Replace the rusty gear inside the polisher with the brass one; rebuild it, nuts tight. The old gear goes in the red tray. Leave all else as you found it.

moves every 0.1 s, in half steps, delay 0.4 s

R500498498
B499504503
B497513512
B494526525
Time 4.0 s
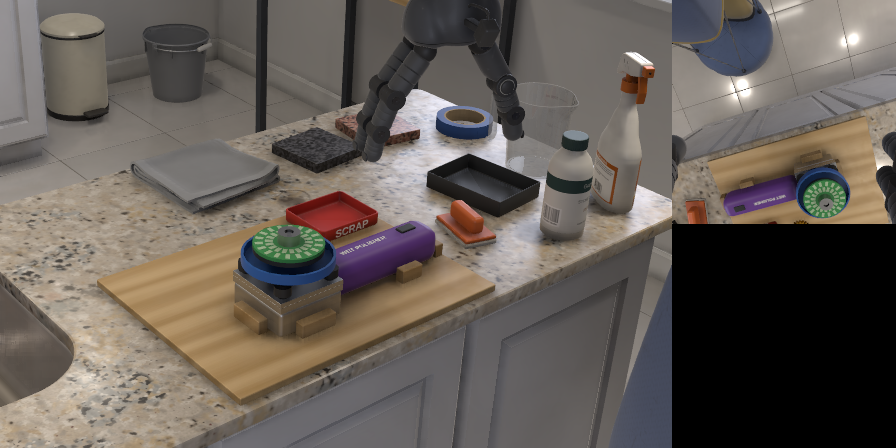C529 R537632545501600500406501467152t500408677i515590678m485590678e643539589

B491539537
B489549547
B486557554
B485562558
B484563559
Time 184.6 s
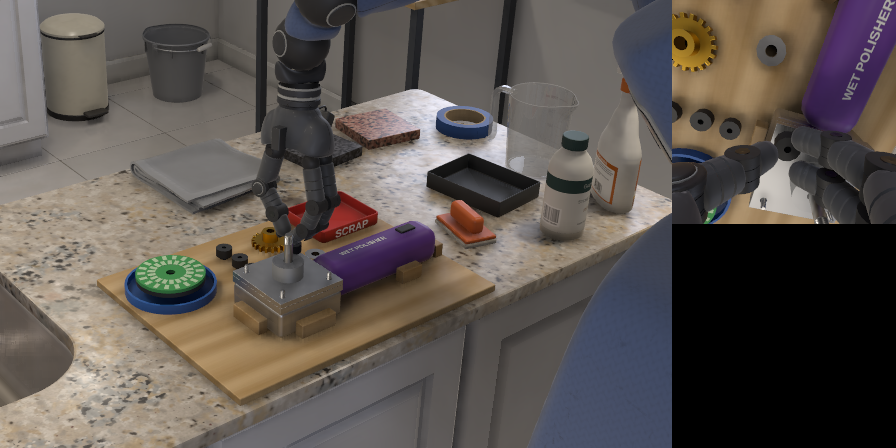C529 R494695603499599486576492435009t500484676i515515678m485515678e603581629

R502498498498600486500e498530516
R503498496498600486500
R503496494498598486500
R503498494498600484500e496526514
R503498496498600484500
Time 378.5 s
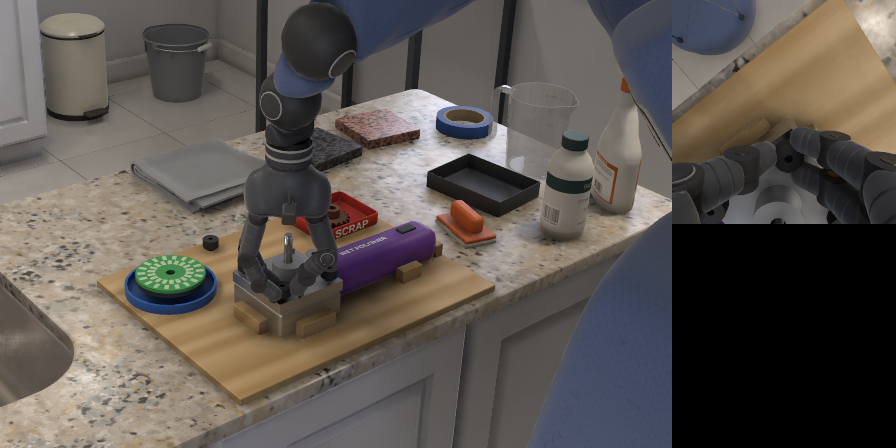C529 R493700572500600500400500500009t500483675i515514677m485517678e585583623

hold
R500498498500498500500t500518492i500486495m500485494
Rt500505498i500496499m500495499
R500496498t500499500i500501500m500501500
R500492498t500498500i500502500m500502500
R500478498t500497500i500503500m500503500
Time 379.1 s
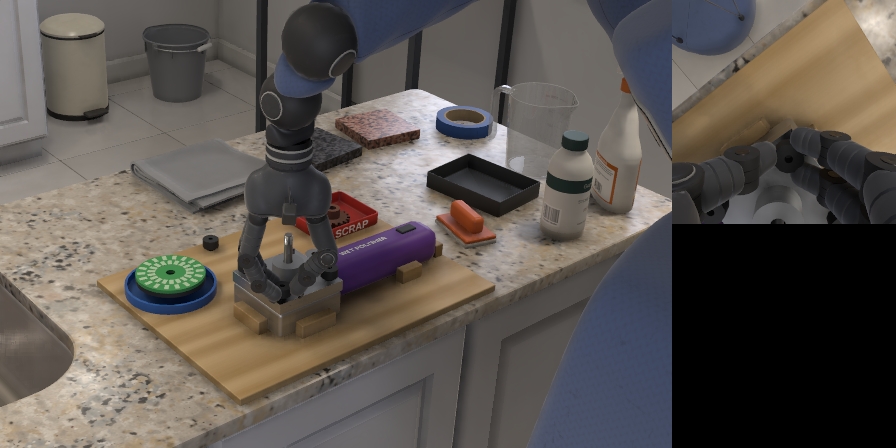C529 R493700572500600500400500500009t500484675i515514677m485517677e585583623

R500464498t500496499i500505499m500504499e508480489
R501470496t500494500i500507499m500505500
Ri500506500m500503500
Rt500497501
Rm500501500
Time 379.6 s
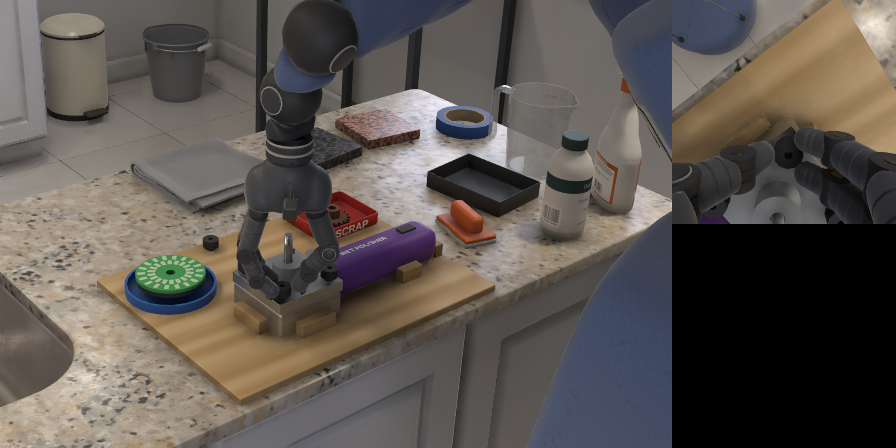C529 R493697572500600500400500499016t500480676i515518678m485520678e586582623

hold
hold
R501474496502468500500
R498452498502436500500
R493438505502418500500e518452470
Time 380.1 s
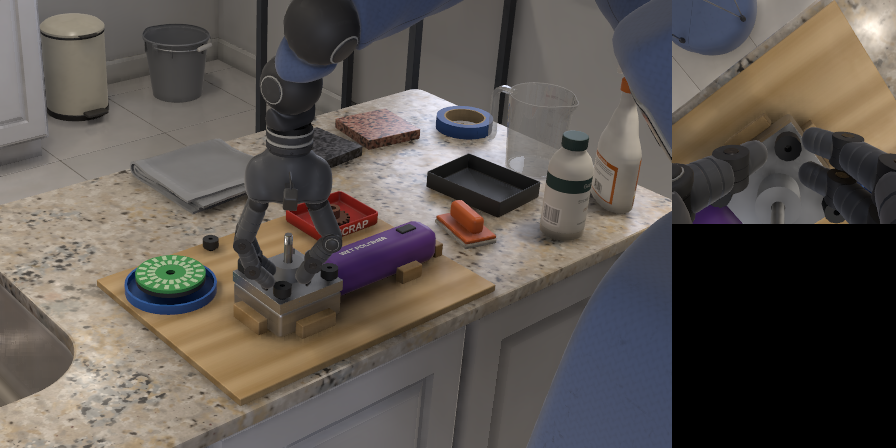C529 R493695572500600500400500499026t500475676i515524678m485523678e587580622

R490440513500412500500e519452466
R484450526500412500500e516446460
R476470539500412500500e507456463
R471484549502412500500e496472471
R469494552502412500500e491484479
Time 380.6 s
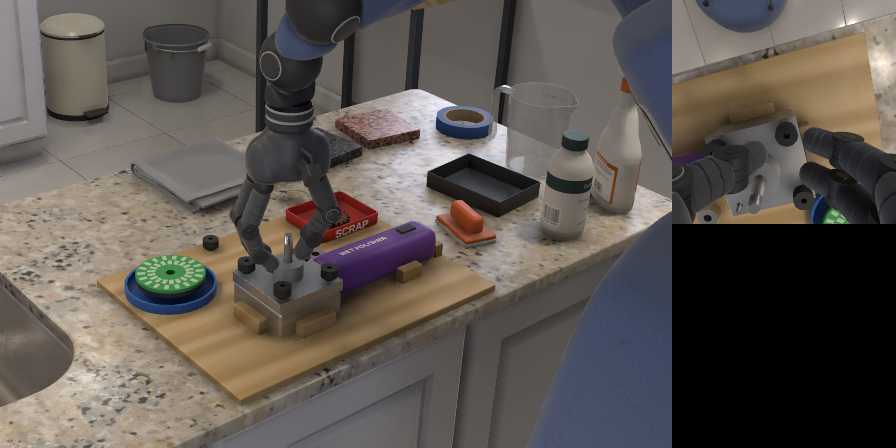C529 R493687573500600500407500463026t500475676i515524678m485524678e590573618

R469498552502414500500e487486480
R469502552502412500500e483488479
R469508552502410502500e481492479
R469512552502410502500e477492479
R471520551502408502500e472496480
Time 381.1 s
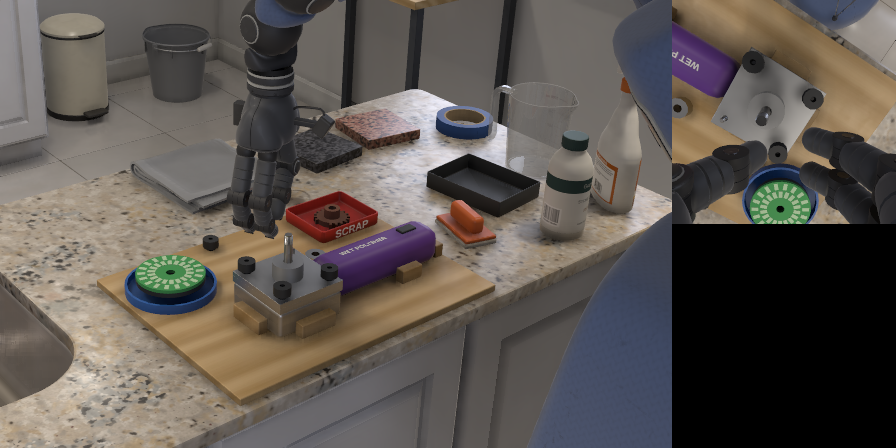C529 R486680583500600500462500408026t500475676i515524678m485524678e591563609

R471524551502406502500e468500480
R471530551502406500500e463504479
R469532550502404500500e461504478
R469534550502402502500e457506478
R469534550500400502500e457508478
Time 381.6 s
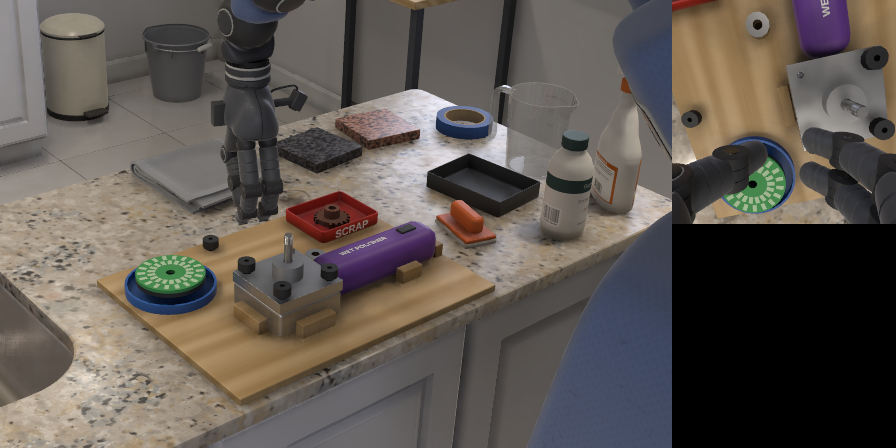C529 R478684599500600500548500413026t500475676i515524678m485524678e586560603

R471534553502398502500e453510475
R471534551502402502500e453514477
R471530547502408502500e456520484
R474528545502414502500e463532505
R476526541502420502500e469540522
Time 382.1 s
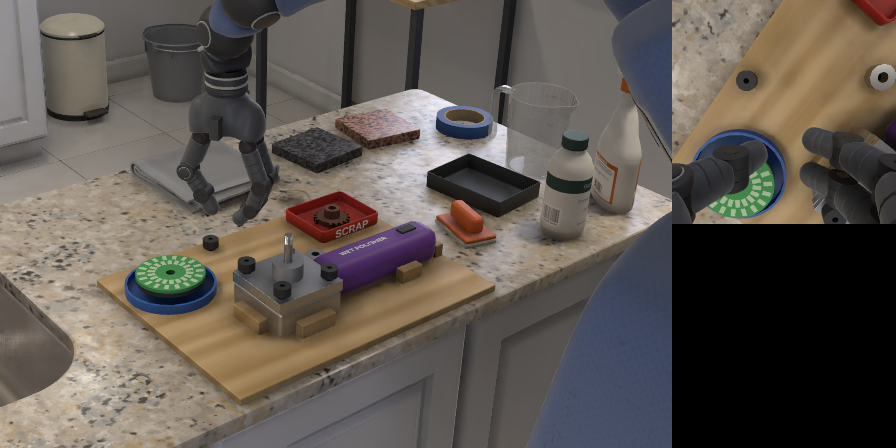C529 R470692612501600500596499473026t500475676i515524678m485524678e575561596

R481522536500434502500e476540525
R490510517500464500500e486526516
R498502502502488500500e493512507
hold
hold
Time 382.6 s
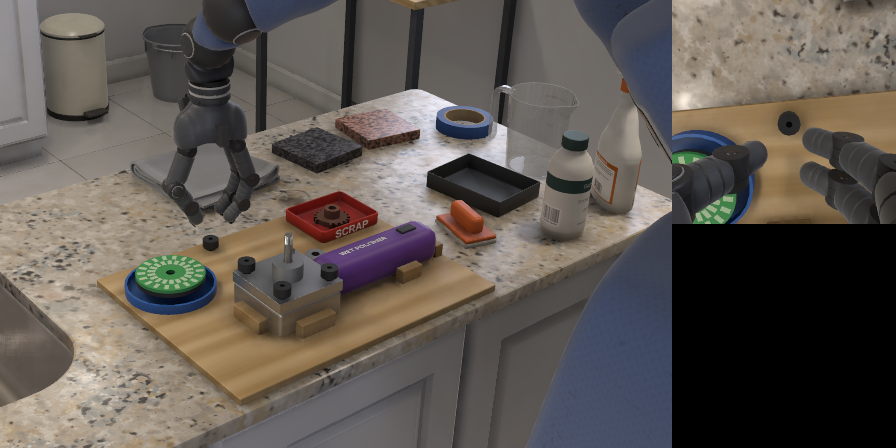C529 R462701626500600500582500557026t500475676i515524678m485524678e565566594

R501512496e495522520
R500530498e497538536
R500542498e498546544
R500540498500502500500e496548544
R501530496e497540536
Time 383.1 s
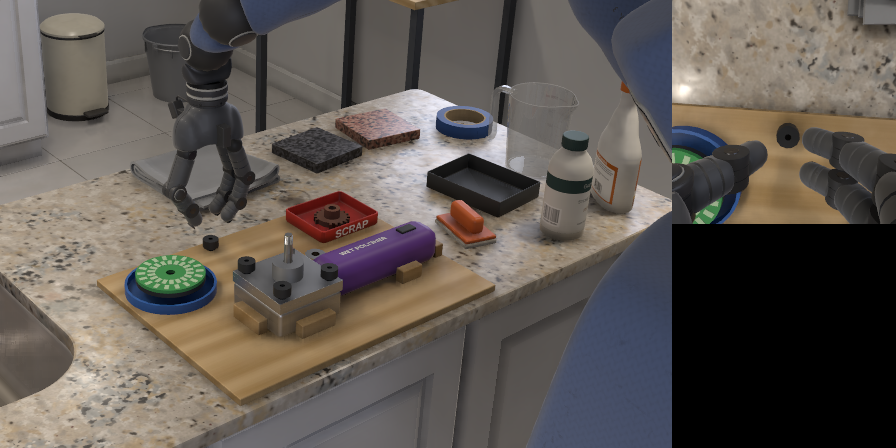C529 R462702628500600500576500565026t500475676i515524678m485524678e564568596

R501522496e496532526
R501510496e494522513
R501502496
hold
hold
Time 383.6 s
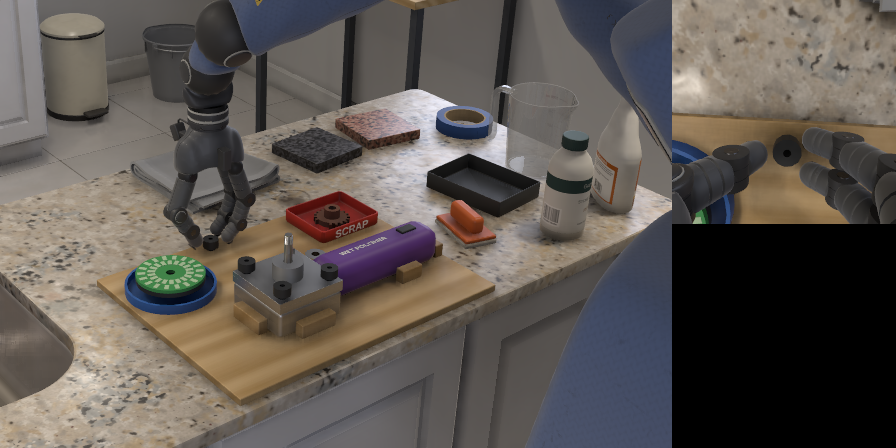C529 R462712628500600500576500564026t500475676i515524678m485524678e565577605

hold
hold
R498498498
R498496498
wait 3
R500500498t500504500i500495500m500496500
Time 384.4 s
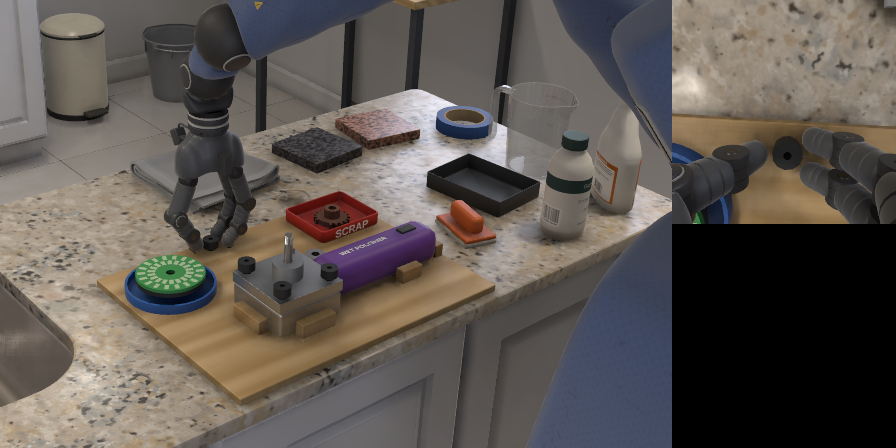C529 R462713628500600500576500564026t500475676i515524678m485524678e565579607

R500502498e498518514
Rt500504500e501524520
R500500498t500504500i500495500m500496500
R501500496t500504500i500495500m500496500
Rt500504500m500496500
Rt500499500i500499500m500496500
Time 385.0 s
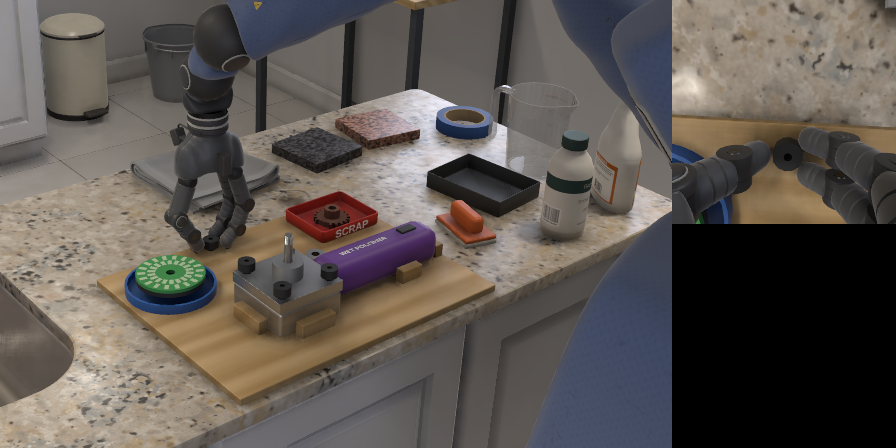C529 R462714628500600500576500564021t500478676i515521678m485522678e565580608

Rt500502499i500498499m500499499
Rt500506498i500495498m500497499
Rt500509497i500494498m500496498
Rt500507498i500496499m500496499
Ri500495499
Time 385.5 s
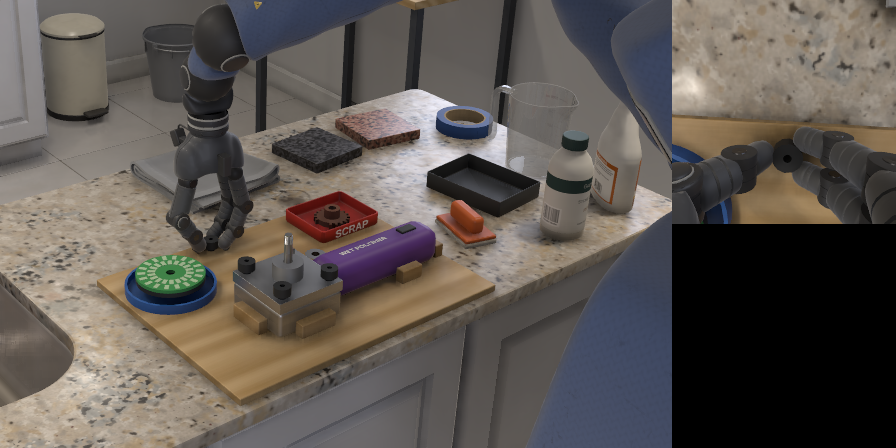C529 R462714628500600500576500564014t500481677i515517678m485518678e565581609

Rt500506498i500494498m500495499
Rm500495498
hold
R500494498t500507498m500495498e499512510
R500476498t500507497e506510513
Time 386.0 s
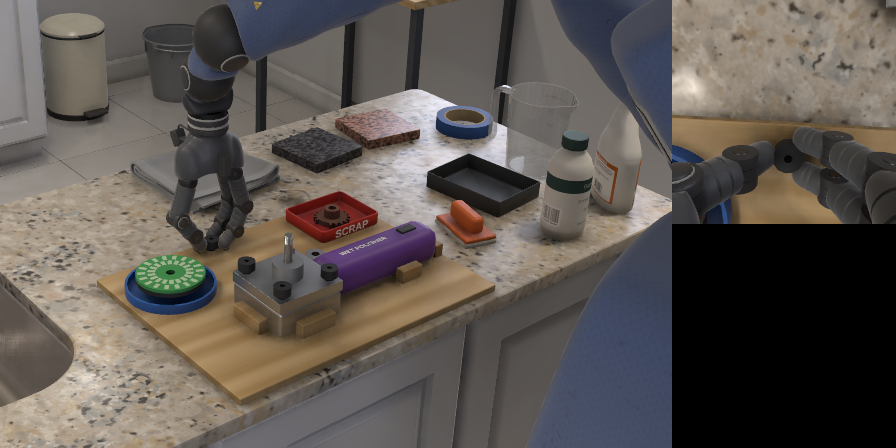C529 R462714628500600500576500564012t500482676i515517678m485518678e565581609

R503454496e514506516
R514436484500498500500i500494498e530500520
R532428470500494500500t500507497m500494498e544498530
R553432453500492500500t500508497i500493497e558490530
R569438441500494500500
R574442433500494498500
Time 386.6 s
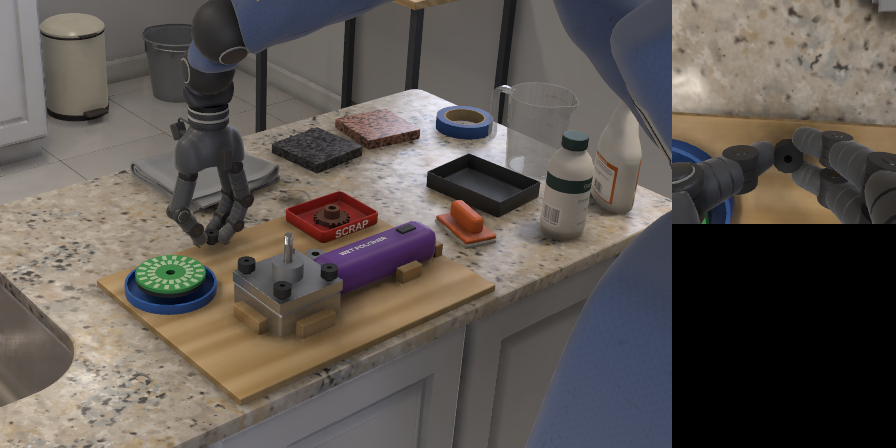C529 R462711628500600500576500565012t500482676i515516678m485517678e567582611

R576442430500492498500
R574444431498492498500
R572450433498492498500
R564470442498494498500
R553492451498494498500
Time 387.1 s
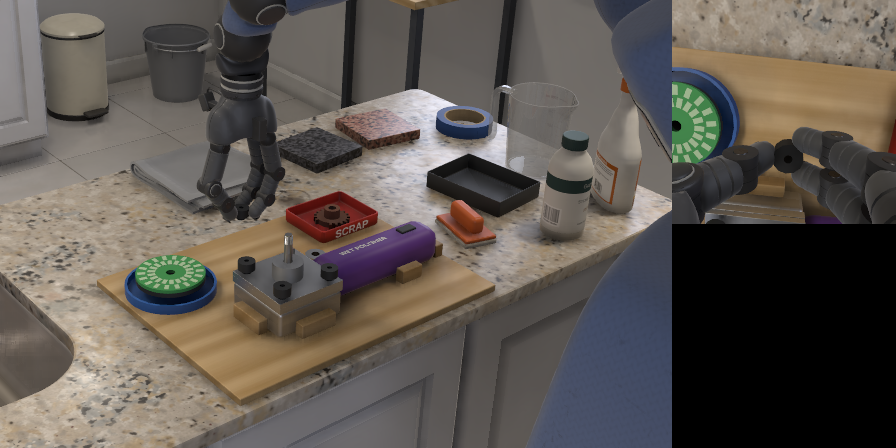C529 R474695618499600501573501568012t500482676i515516678m485517678e585575617

R530516470
R512528485e497510508
R501522494
hold
R501498496
